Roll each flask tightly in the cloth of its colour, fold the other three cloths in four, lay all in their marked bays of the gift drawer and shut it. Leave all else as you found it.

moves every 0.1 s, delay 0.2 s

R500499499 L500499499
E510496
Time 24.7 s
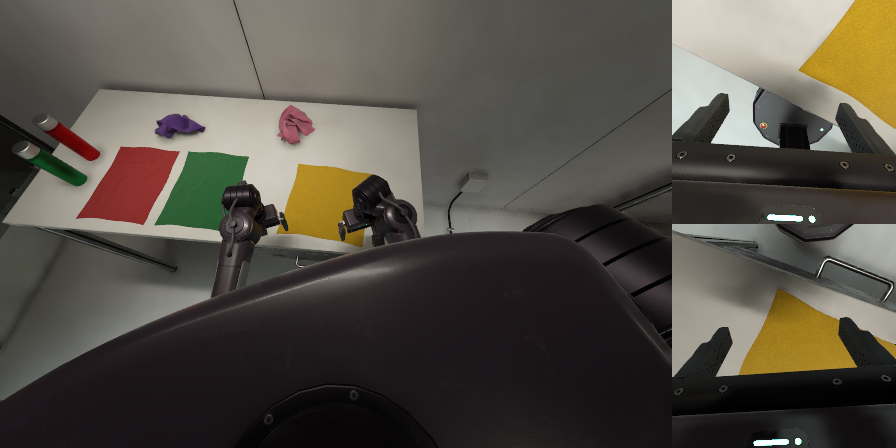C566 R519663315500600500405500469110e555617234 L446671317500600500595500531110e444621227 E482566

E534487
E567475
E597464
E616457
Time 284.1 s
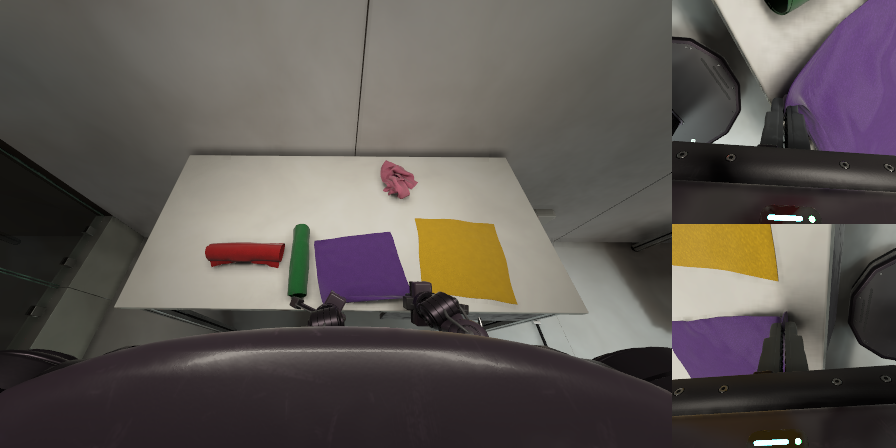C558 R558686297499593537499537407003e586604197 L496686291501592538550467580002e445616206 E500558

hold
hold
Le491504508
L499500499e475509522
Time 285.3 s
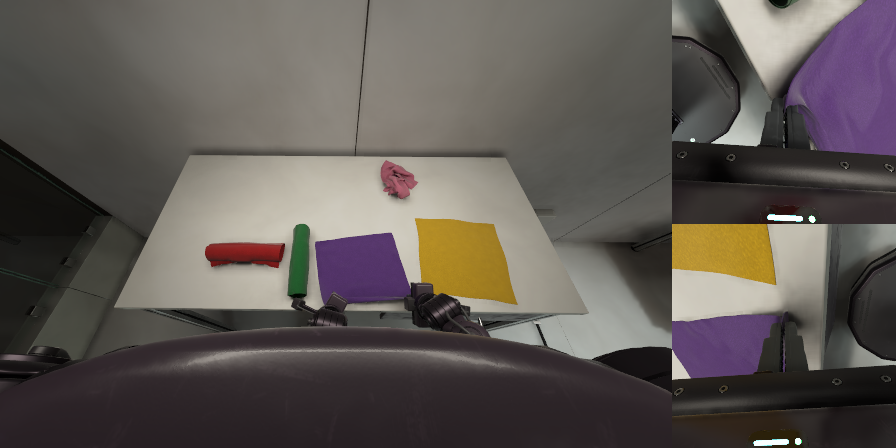C558 R558686297499593537499537407003e587603196 L496686290501592538550466580002e421620235 E500558

Le483492530
Le485491527
Le487491523
R501498500 L497500499e490493515
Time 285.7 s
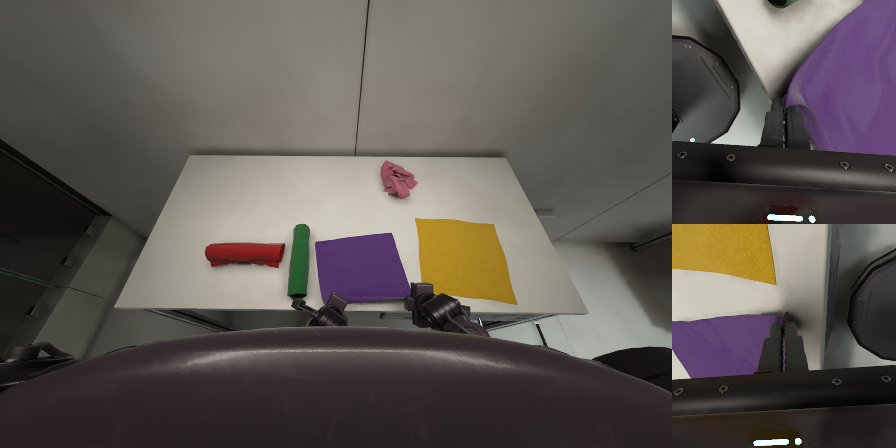C558 R558686297499593537499537407003e587603196 L496686290501592538550466580002e415617249 E500558

R501496501 L496498500
R500493503499500499500 L496495502498499501500
R500491506498500499500 L497492504
R500487509497500499500 L497488507497499501500
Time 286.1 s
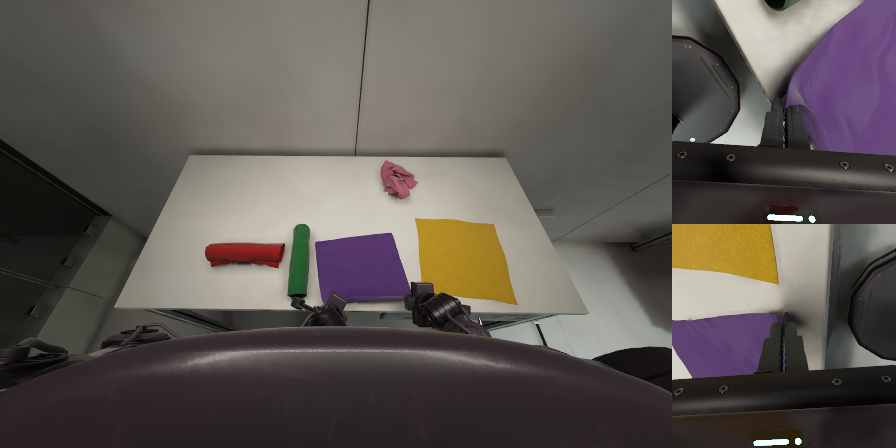C558 R558685297500593537500537407003e587604197 L496685291501593537550467580002e412615252 E500558

R499484512497499499500 L495486510497499501500
R499483514497499499500 L495485511496499501500
R499484515496499499500 L495484513496499501500
R498484515496499499500 L495485514496499501500
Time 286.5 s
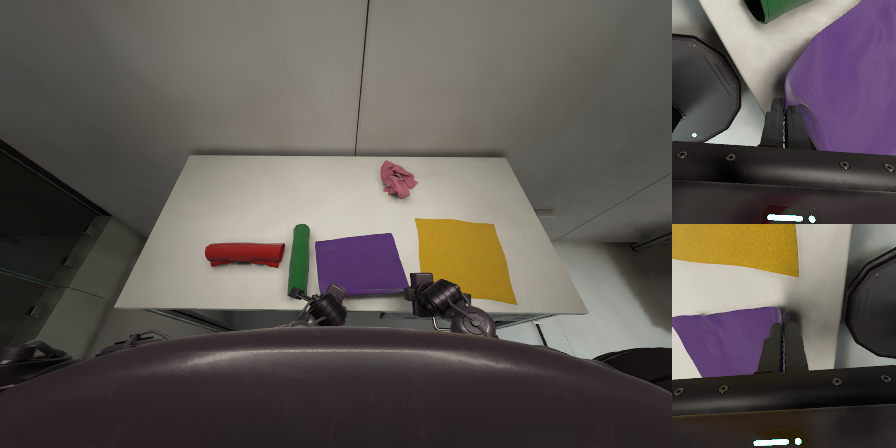C558 R558679302500595533501533405003e581608200 L495679296500594533548471582002e413616248 E500558

R498484516496499499500 L495486515495499500500
R499485517495499499500 L495487515495498500500
R499487518495499499500 L495488516495498501500
R498489519495499499500 L494489517495499501500
